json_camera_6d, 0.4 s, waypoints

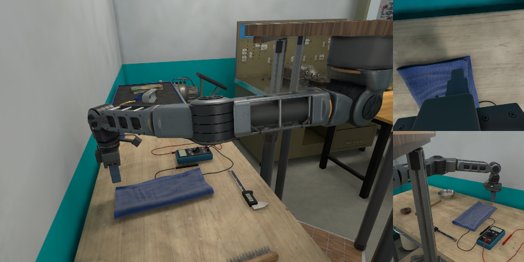R -273 162 794, 3 91 41, -33 -37 87, 0. Camera 530, -3 -91 -41
{"arm": {"position": [-0.273, 0.162, 0.794], "rotation": [-0.944, 0.163, -0.287, -0.328, -0.373, 0.868], "gripper": 0.000}}

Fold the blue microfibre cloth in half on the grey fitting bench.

{"arm": {"position": [-0.277, 0.195, 0.829], "rotation": [-0.944, 0.162, -0.287, -0.328, -0.372, 0.868], "gripper": 0.000}}
